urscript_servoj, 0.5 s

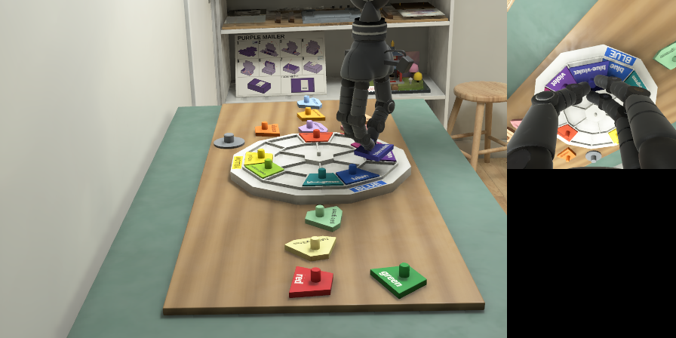R joints 123 28 -109 129 -69 20 123, 567 -55 97, 1 1 -100, 40 92 1, 0, tips 0 -13 176, 15 13 178, -15 2 175. Torso joints 522. Base. Camera 265 1132 510, 38 -85 -36, -92 -39 -4
servoj([2.1468, 0.4908, -1.9062, 2.2444, -1.2081, 0.3517, 2.1435])
rq_move(255)
set_thumb([0.000, -0.013, 0.176])
set_index([0.015, 0.013, 0.178])
set_middle([-0.015, 0.002, 0.175])
set_torso([0.522])
set_base([0.000, 0.000, 0.0000])

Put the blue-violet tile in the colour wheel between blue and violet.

servoj([2.1417, 0.5109, -1.9141, 2.2597, -1.2149, 0.3443, 2.1515])
set_thumb([0.000, -0.003, 0.171])
set_index([0.015, 0.000, 0.173])
set_middle([-0.015, 0.001, 0.174])
set_base([0.000, 0.000, -0.0003])
